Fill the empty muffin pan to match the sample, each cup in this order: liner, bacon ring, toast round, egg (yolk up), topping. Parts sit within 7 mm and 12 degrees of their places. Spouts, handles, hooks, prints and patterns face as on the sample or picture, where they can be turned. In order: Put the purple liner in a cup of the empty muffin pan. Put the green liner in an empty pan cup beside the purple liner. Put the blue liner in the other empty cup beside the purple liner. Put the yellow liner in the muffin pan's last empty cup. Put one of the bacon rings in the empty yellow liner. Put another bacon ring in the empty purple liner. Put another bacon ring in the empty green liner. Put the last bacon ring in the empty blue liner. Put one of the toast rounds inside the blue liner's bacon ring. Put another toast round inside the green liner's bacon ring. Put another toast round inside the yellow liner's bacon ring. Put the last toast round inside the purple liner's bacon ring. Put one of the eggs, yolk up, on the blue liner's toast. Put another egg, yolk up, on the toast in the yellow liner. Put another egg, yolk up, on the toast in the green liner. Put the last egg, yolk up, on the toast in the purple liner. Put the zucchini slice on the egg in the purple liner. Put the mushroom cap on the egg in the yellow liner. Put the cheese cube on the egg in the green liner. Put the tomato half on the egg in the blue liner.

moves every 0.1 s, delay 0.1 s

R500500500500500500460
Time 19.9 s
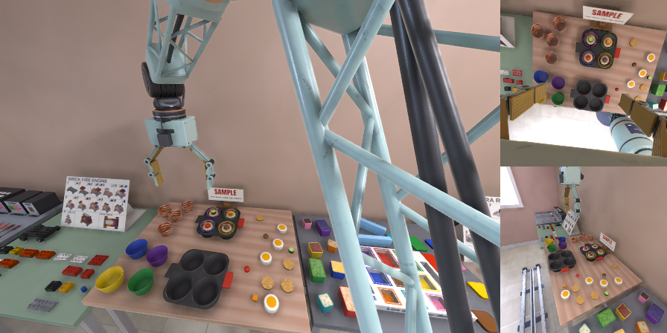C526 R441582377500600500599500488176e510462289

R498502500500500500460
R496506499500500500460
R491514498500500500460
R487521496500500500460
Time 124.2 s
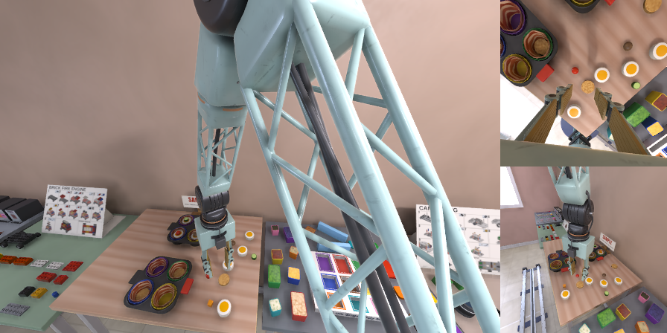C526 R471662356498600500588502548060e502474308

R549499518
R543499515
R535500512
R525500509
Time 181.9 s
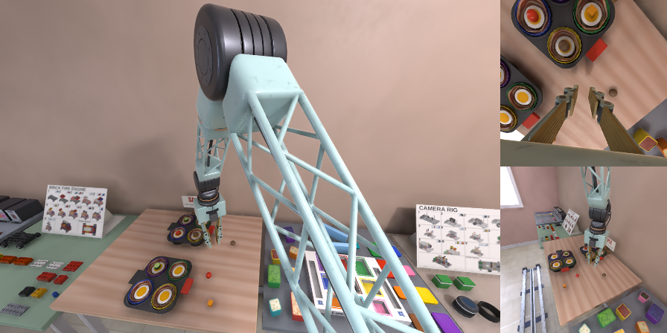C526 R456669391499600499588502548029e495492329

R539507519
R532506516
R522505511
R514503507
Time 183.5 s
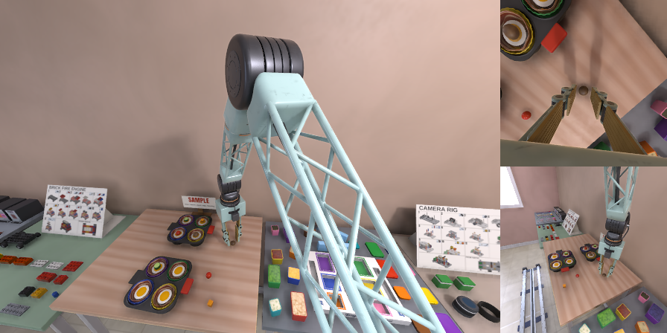C526 R477678402500600500588500548040e505497340

R500504500
R500502500
hold
hold
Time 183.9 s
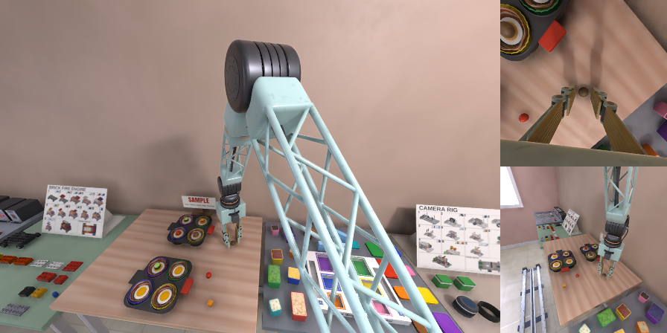C526 R477681402500600500588500548040e504498342

hold
R500500500500500500487
hold
hold
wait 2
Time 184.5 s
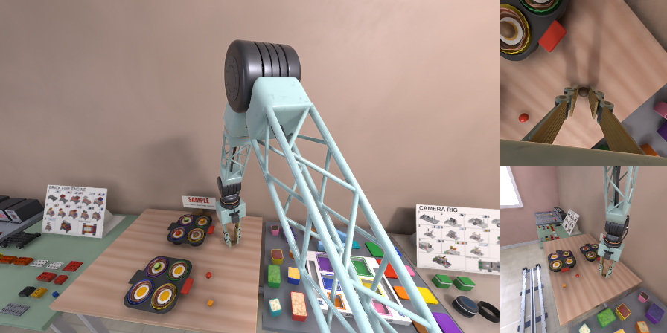C526 R477681402500600500588500548029e504498342

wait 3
R499497498
R496494495
R491490489
R485489483
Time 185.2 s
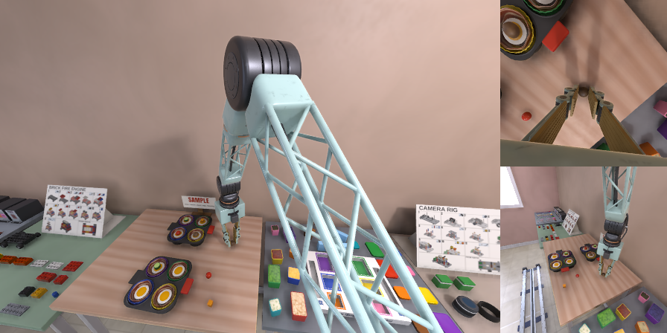C526 R476679401500600500588500548027e504497340

R478489475
R471489469
R468489464
R466490462
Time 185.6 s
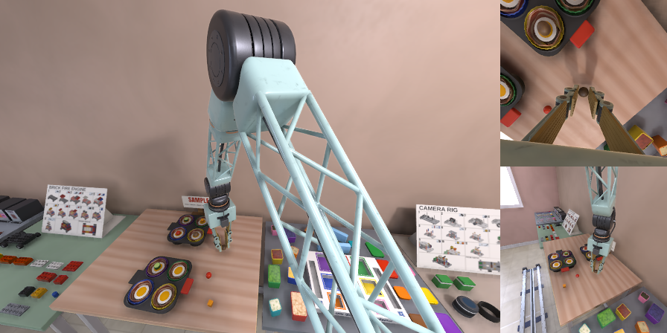C526 R465674389500600501588500548027e499492332

R465491460499500500500
R465491460
R465492460
R465492461
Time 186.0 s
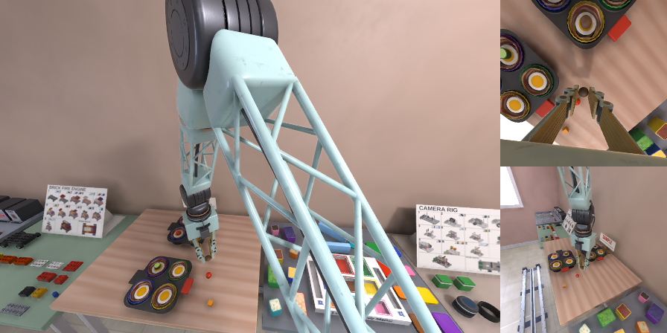C526 R452670373501600501588498548027e490487320

R464493460
R465495460
R465497460
R465498461
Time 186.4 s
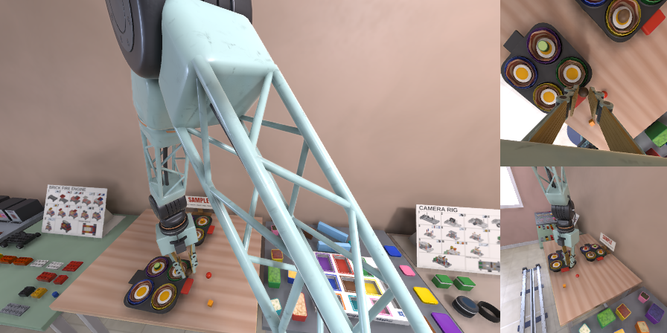C526 R435667354501600501588498548027e481484308

R469499466
R474499472
R481499480
R488500487
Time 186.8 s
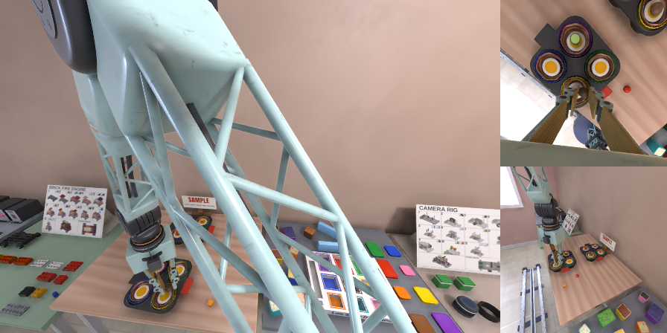C526 R424666341501600501588498548027e473483298

R494501494
R497500497
R499500499
hold
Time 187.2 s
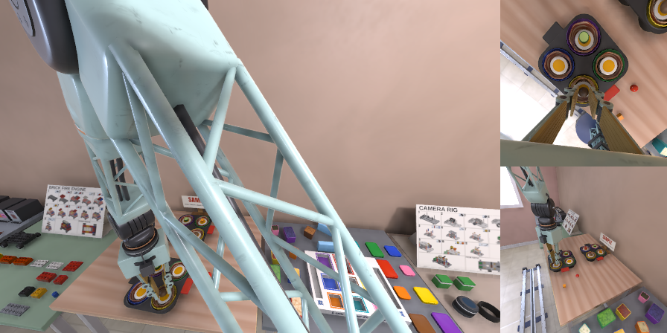C526 R420666337501600500588499548027e471484296

hold
hold
R500504500
R500508500
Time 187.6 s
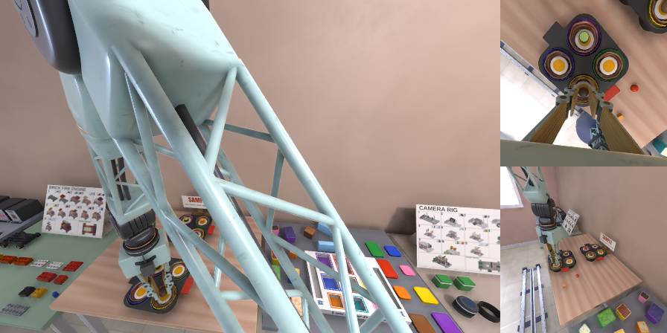C526 R420667337500600500588500548027e471484297

R500510500
R500509500
R500506500
R500503500
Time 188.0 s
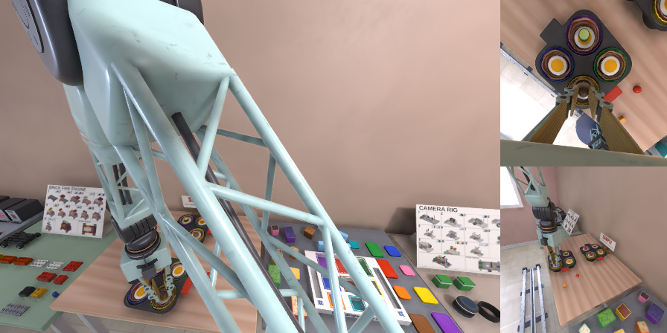C526 R420671337500600500588500548027e469486298

hold
hold
R500500500500500500503
hold
hold
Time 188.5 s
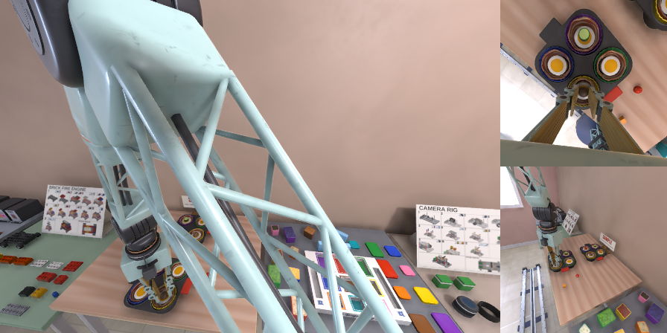C526 R420671337500600500588500548027e469486298

hold
hold
hold
R500496500
R500492500
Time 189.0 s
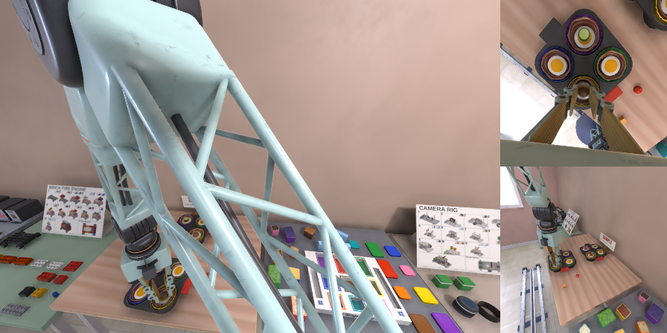C526 R420671337500600500588500548030e469486298

R502486499500501500500
R504483499500502500500
R509482499500505500500
R514486500500508500500
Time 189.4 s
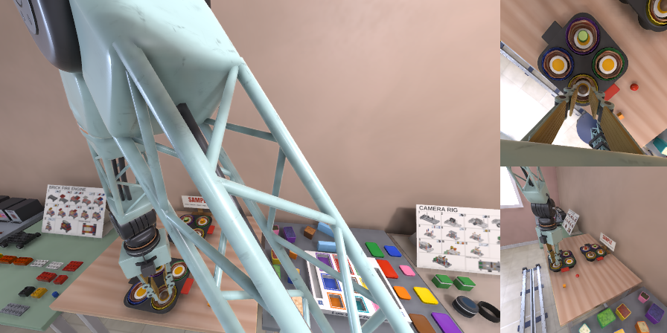C526 R421667337500600500588500547030e472483296

R520494499500511500500
R525500498500513500500
R527505499500514499500
R529508499499516499500
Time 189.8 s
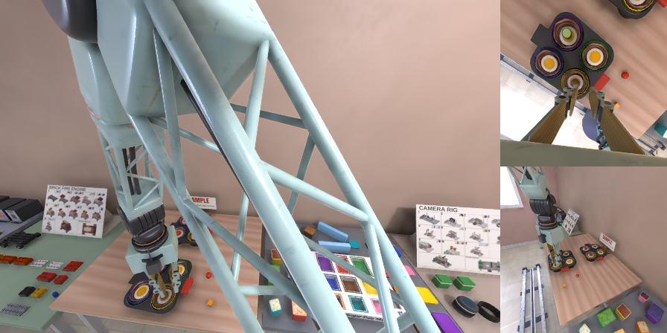C526 R428662336499600501594500535030e479478295

R530511498499517499500
R531511498500516499500
R530511498501516499500
R530512499500516499500
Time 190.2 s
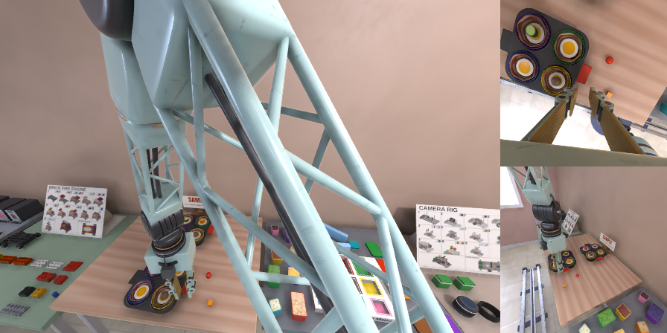C526 R440666335499600500599501511030e483477298

R530512498500516499500
R529511498500515499500
R525509498500513499500
R520508499500511499500
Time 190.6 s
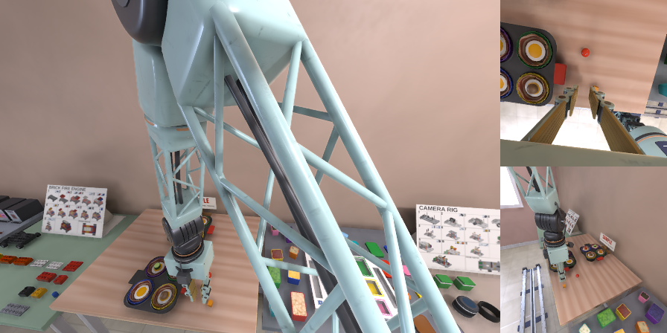C526 R455671335499600500599501484030e487478302

R514505499500508499500
R509503500500505499500
R505502500
hold
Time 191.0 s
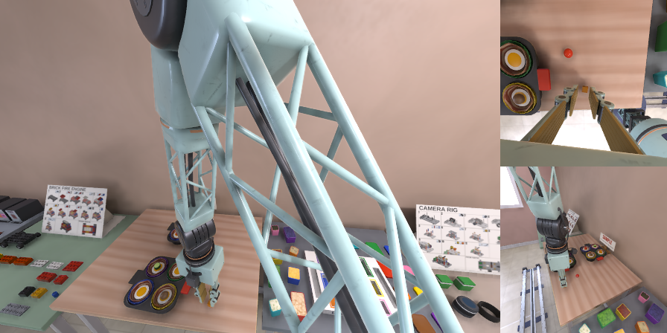C526 R462674334499600500596501471030e489478305

hold
R500500500
hold
hold
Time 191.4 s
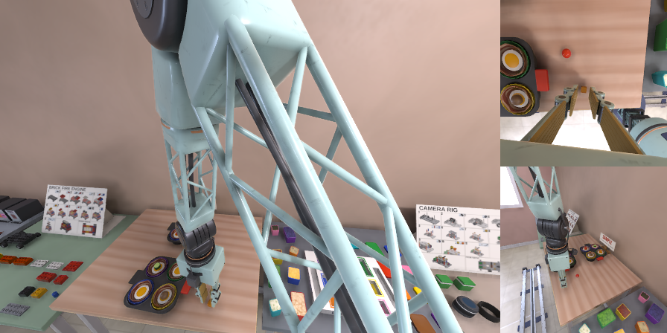C526 R462674334500600500596500471030e488478305

R500505500
R500510500
R500512500
R500510500
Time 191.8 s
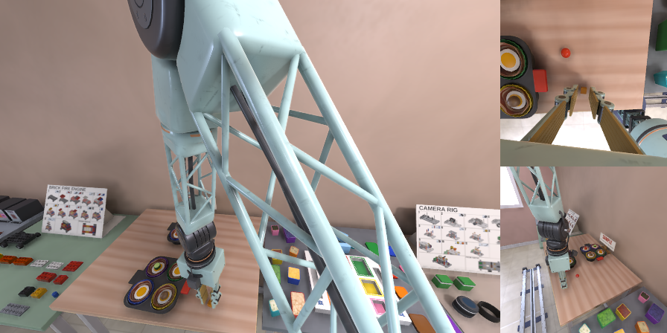C526 R462677334500600500596500471030e487480306

R500507500
hold
hold
hold
R500500500500500500482
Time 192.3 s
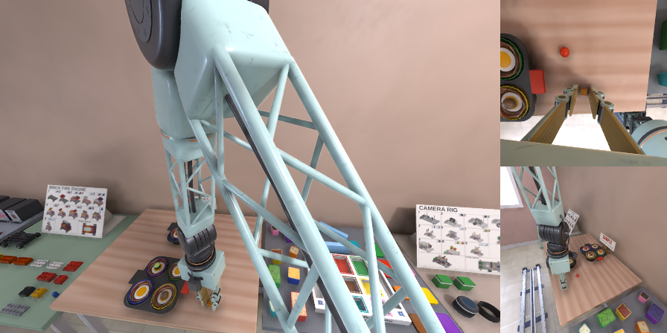C526 R462679334500600500596500471030e485482308

hold
hold
hold
hold
hold
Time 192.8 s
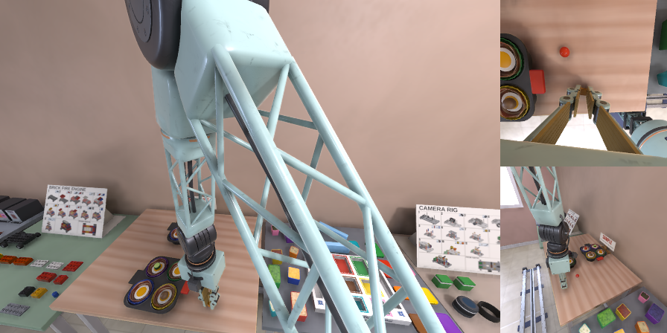C526 R462679334500600500596500471016e485482308

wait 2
R499497501
R497494502
R491489506500499500500
R484485511500498500500
R477482516499498500500
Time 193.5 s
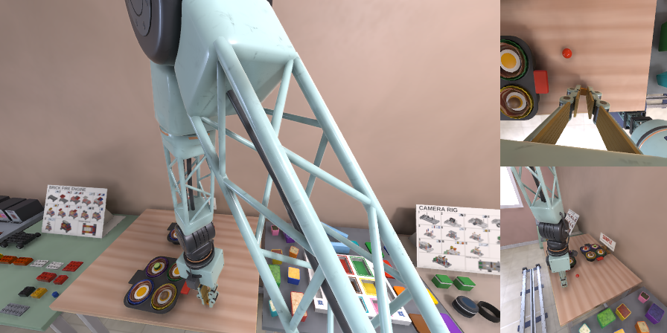C526 R461677335500600500596500471016e486480307

R471481520500497500500
R466480524500496500500
R463481525500496501500
R461484526501496501500
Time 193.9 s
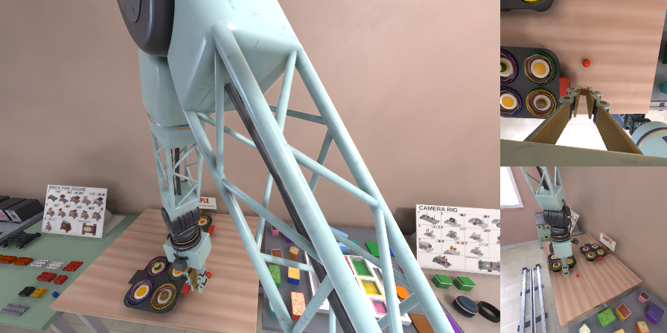C526 R449668344501600499597499476016e486479304

R461486526501496501500
R464491524501497501500
R470499522501497502500
R477508516501497502500
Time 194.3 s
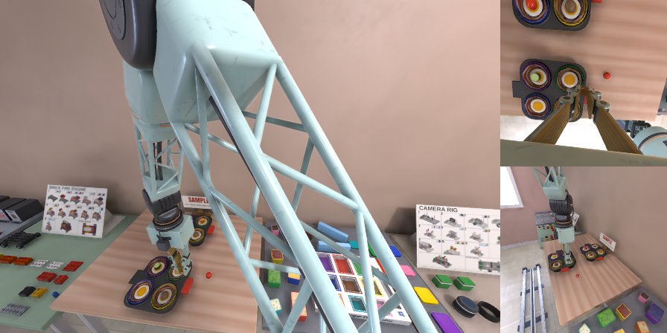C526 R432662355502600499598498481016e480483306

R484513511
R491515506
R496514503
R499511500501499501500
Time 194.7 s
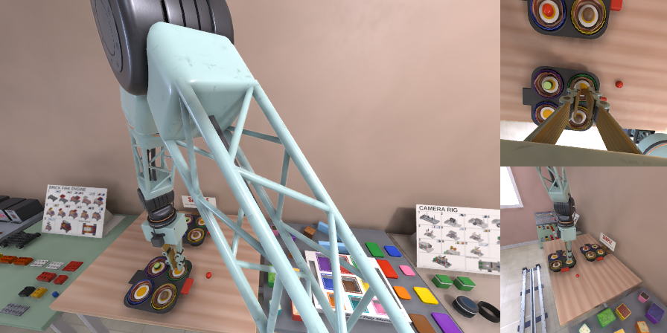C526 R425666360501600499599499484016e475489310

R499507500
R500503500
hold
hold
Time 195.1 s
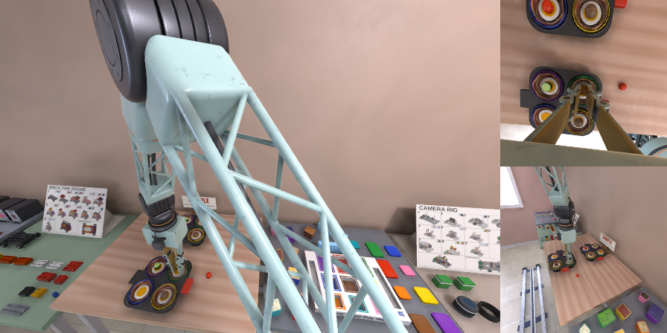C526 R424670361500600500599500485016e474490311

R500500500500500500510
R500500500500500500508
hold
hold
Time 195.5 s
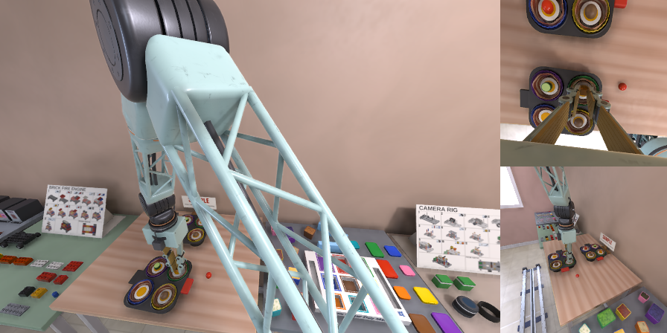C526 R424670361500600500599500485025e474490311

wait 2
R500497500
R500493500
R502487500
R506484500
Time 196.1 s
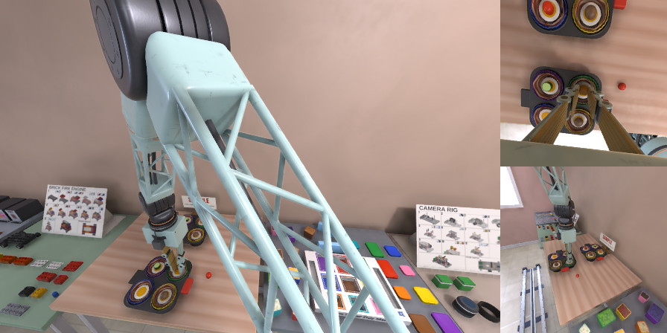C526 R424668361500600500599500485024e475489310

R514486500
R521491500
R529499500
R535506500
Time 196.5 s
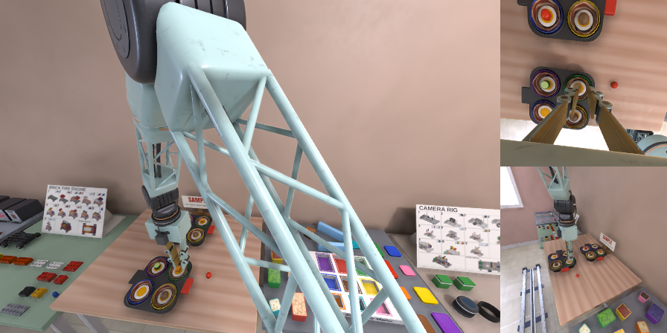C526 R428663361500600500599500485024e480485308

R538513500
R538517500
R533517500
R527514500
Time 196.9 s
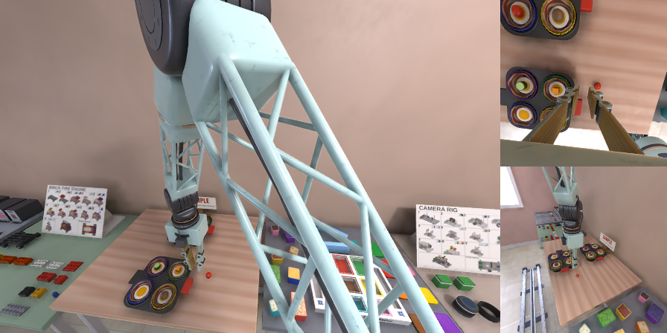C526 R443666361499600500599501485024e487483312

R518510500
R512507500
R506503500
R503501500
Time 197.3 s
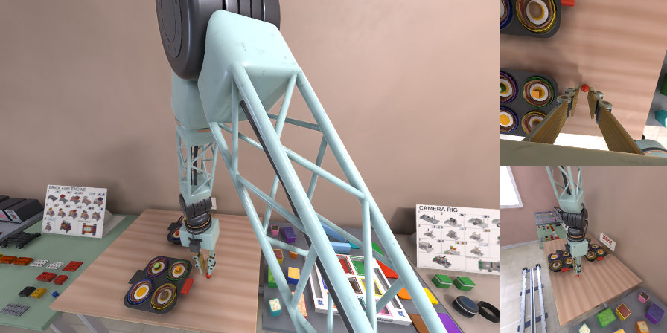C526 R454672361499600500599501485024e489484316

hold
hold
R500504500500500500513
R500509500
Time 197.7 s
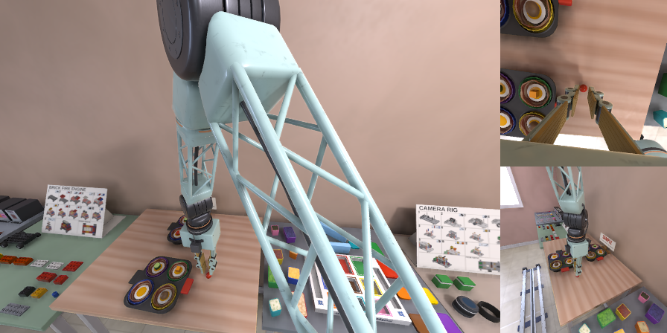C526 R455673361500600500599500485024e489484316

R500515501
R500517500
R500515500
R500509500
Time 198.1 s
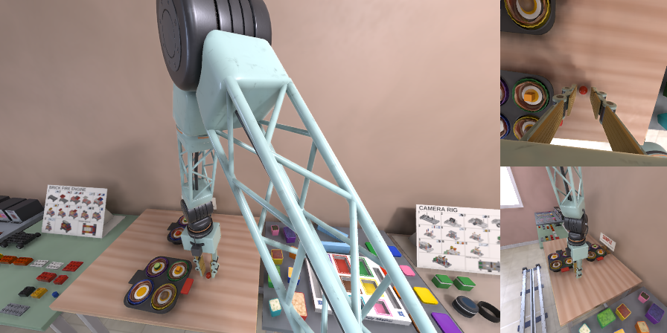C526 R455678361500600500599500485037e487488319

R500504500
R500502500
hold
hold
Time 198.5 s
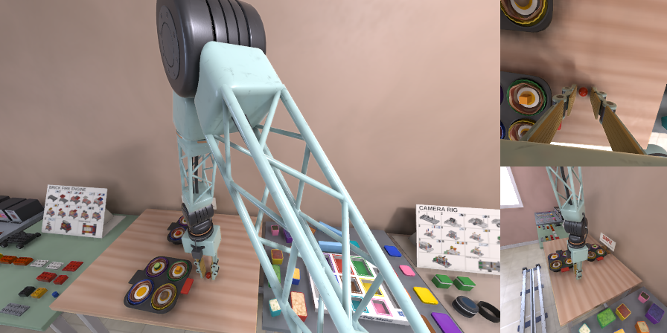C526 R455681361500600500599500485037e486490321

R500500500500500500488
hold
hold
hold
hold
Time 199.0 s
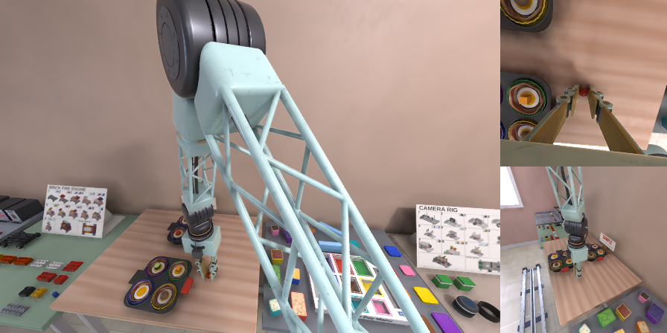C526 R455681361500600500599500485025e486490321

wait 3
R499496500
R498491499
R494484497
R488479496
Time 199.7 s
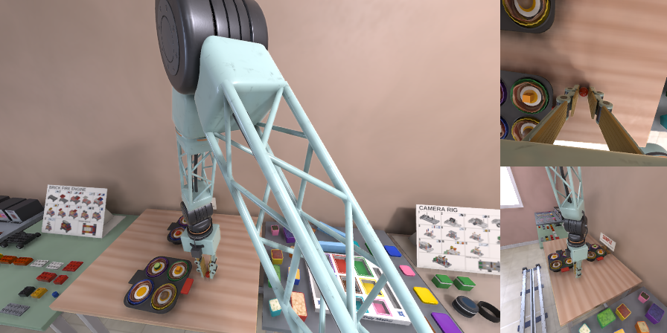C526 R455679361500600500599500485025e486489319

R480475493
R473475491
R466479489
R461485486
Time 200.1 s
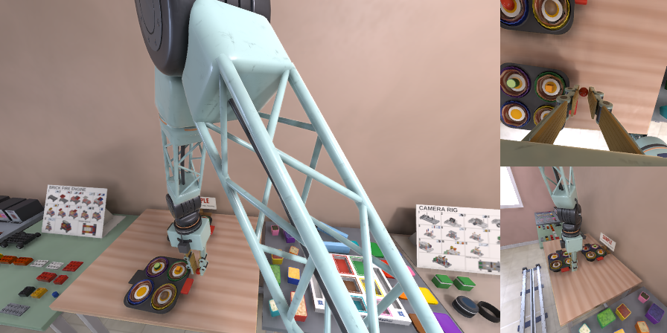C526 R445668357500600501599500485025e486483311

R456492484
R454497484
R453500484
R452503483
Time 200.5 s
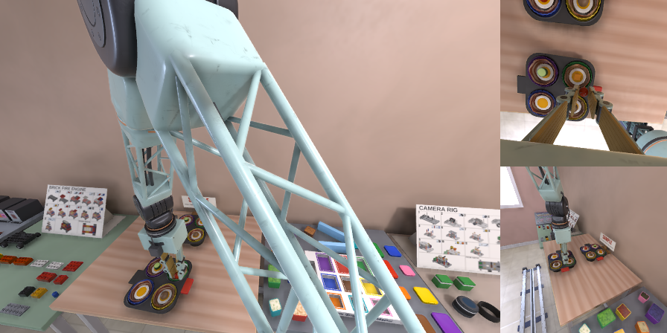C526 R426664351501600501599499485025e477484304

R452504483
R455505484
R461504487
R468504489
